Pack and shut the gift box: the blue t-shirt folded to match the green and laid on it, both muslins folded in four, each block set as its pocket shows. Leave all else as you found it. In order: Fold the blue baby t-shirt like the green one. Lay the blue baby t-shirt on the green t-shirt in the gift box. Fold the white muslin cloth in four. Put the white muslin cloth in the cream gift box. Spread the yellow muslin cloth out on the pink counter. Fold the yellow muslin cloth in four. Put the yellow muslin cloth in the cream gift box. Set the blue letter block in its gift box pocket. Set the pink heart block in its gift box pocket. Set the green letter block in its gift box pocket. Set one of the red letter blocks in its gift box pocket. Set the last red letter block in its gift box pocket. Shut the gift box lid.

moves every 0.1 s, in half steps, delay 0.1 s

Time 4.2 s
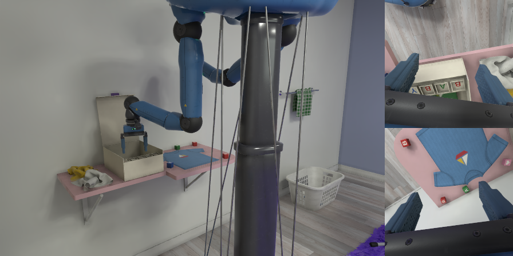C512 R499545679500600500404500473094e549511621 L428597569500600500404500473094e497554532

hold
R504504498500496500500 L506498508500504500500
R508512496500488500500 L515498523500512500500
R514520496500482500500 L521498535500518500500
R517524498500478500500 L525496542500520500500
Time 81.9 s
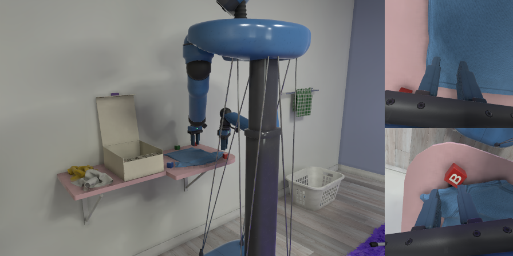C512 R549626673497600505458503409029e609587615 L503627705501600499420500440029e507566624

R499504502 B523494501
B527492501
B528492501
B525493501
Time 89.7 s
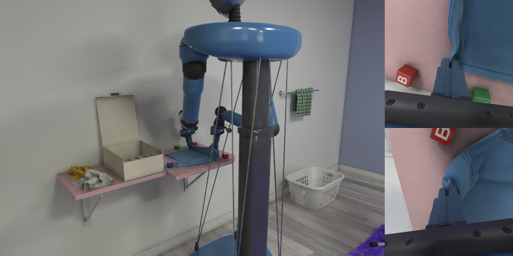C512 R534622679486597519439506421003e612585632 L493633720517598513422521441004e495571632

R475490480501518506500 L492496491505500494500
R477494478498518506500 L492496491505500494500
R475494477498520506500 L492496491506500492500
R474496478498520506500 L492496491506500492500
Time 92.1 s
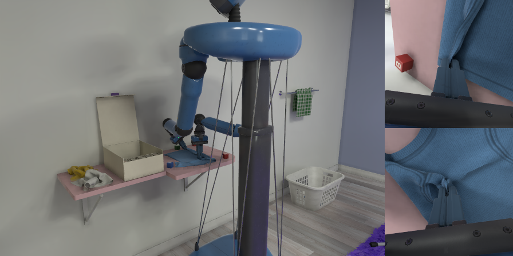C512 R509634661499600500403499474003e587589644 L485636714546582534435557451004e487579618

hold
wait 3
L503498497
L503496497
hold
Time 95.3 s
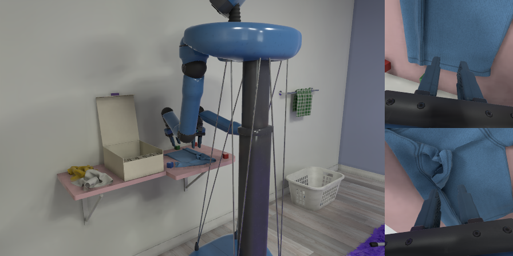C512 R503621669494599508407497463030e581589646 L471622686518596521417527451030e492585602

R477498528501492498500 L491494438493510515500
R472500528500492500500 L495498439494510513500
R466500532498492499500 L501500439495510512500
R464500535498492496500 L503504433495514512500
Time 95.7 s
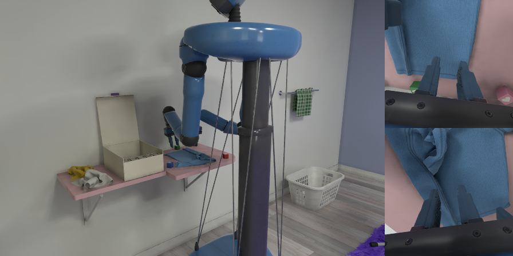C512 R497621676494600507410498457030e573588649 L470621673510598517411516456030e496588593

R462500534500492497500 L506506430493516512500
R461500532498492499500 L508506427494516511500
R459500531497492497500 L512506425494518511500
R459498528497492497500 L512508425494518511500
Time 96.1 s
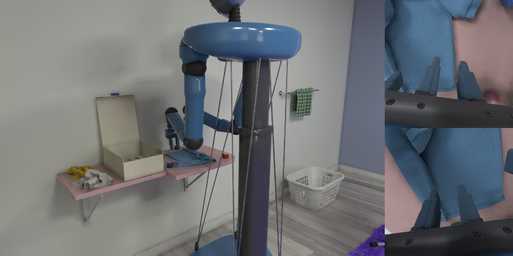C512 R488621684497600505413499451030e563585653 L471622657503599512406507468030e502589581

R461498525498492499500 L513508428495518509500
R465500521498494499500 L512508432495518509500
R466500516498494499500 L512506438495516509500
R467500509 L513506446496514507500
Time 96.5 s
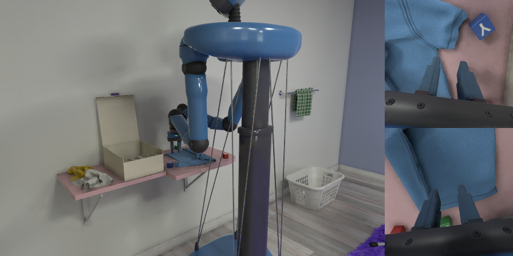C512 R479621689498600503415500447030e554581658 L473624643497600508402499481030e508588567

R468500505500496500500 L511506455498512506500
R464502499498494499500 L508504468497508503500
R461504494498494499500 L504502480499504502500
R458506491 L502502491499502502500
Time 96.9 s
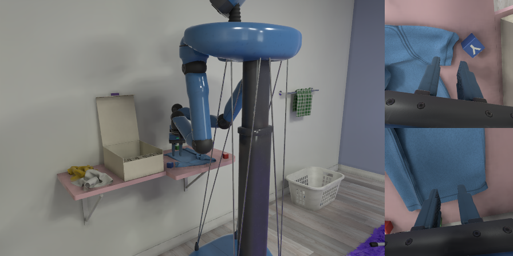C512 R471622689499600501417500444030e546577660 L475624635495600507401496487030e511587560

R459508490500496500500
R460506488498496499500 L501500498
R459506487498496499500
R462506487499496502500
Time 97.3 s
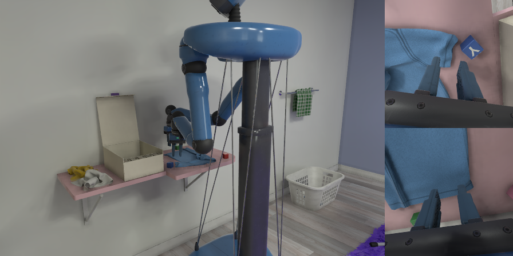C512 R462624687500600501419501441030e538572661 L475624635495600507401495487030e511587560

R466506488
R472504490500498500500
R481502492
R491500495500498500500
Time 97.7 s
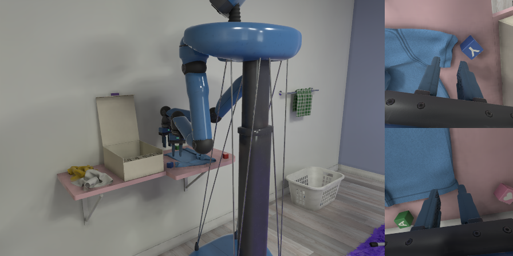C512 R455625685500600500420500440030e532568661 L475624635495600507401496487030e511587560

R498500496
hold
hold
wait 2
R502508501 L502508501498498499500
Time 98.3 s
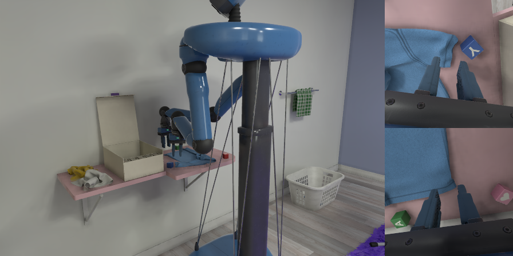C512 R455625685500600500420500440030e532567661 L475624635495600507401496487030e511587560

R500516500 L501516506497496497500
R499522502 L498522509495494496500
R499524502 L498524509495492496500
R499526502 L498524509495492496500
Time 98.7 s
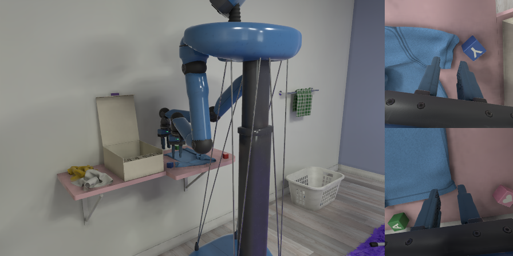C512 R454629686500600500420500440030e531567661 L474628637497600504401497484030e510587563

R497526500 L500526510495494496500
R498524499 L501524506495496496500
R501522498 L500522503497496497500
R501518498 L500520500
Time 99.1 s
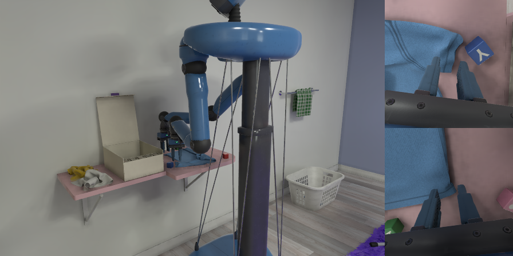C512 R453634686500600500420500440030e530565662 L474634639500600500402500480030e509588566

R503514500 L501518498
R501512498 L501516498
R503512497 L501514498
R501508498 L501512498
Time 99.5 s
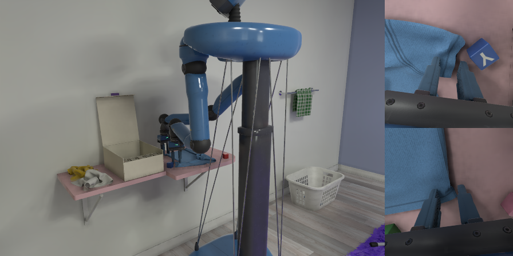C512 R453638686500600500420500440030e529565662 L474637639500600500402500479030e509588566

R503504500 L501508498
hold
R504500498
R503500497500500500495 L503500500500500500496
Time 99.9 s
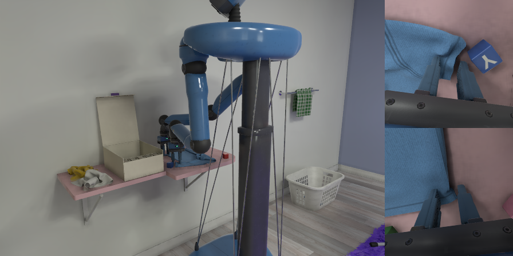C512 R453639686500600500420500440030e529565662 L474639639500600500402500479030e509588566

hold
R504500498
hold
hold
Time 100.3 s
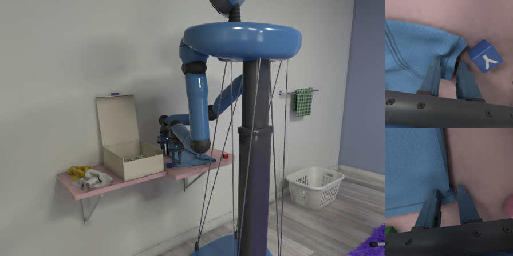C512 R453639686500600500420500440025e529565662 L474639639500600500402500479026e509588566

hold
R501500498500500500496 L501500498500500500495
R503500500 L503500500
R504500501499500502495 L506500499500500500495
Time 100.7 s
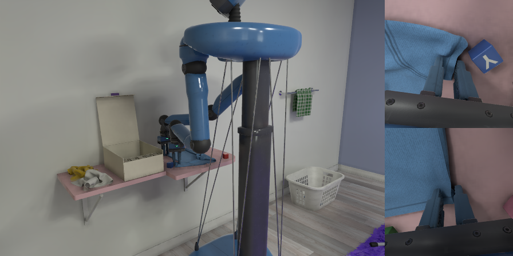C512 R453639686500600500420500440021e529565662 L474639639500600499402500479021e509588566

R507500501 L506500499
R507500501500500500496 L506500499500500500496
R507500504 L506500499
R507500504500500500497 L507502501503500500497
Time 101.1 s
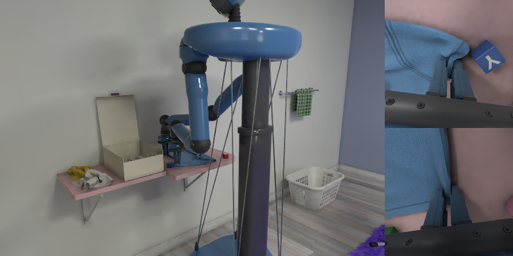C512 R454639687500600500420500440012e530565662 L475639639500600499402500479012e509588566

R507500501 L507502501
R507500501500500500497 L506500499500500500497
R506500502 L506500499
R506500502500500500503 L506500499500500500503
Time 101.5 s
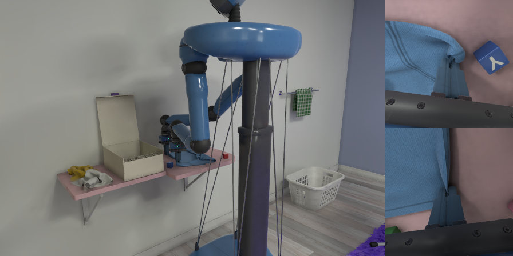C512 R455639688500600500420500440004e531566662 L476639639500600500402500479004e509588565

hold
hold
R503500497502500501497 L501502498500500500497
L503502500
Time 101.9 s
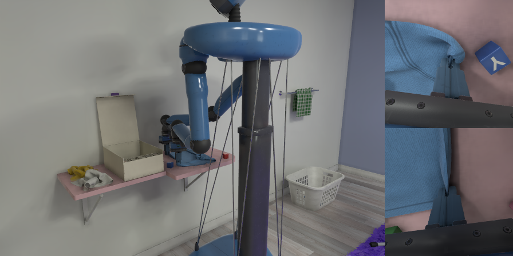C512 R456639688500600500420500440004e532567662 L477639639500600500402500479004e509588565

R503500500500500500500 L503500500
R503500500500500500504 L501500498500500500504
L501500498500500500504
R501500498500500500504
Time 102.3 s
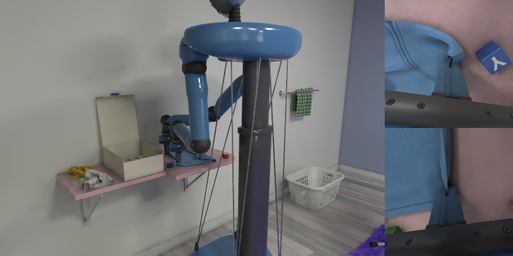C512 R456639688500600500420500440003e532567662 L477639639500600500402500479003e509588565

hold
hold
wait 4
R503496500499500502500 L503492500503500503500
R504492501496500505500 L506484502506498505500
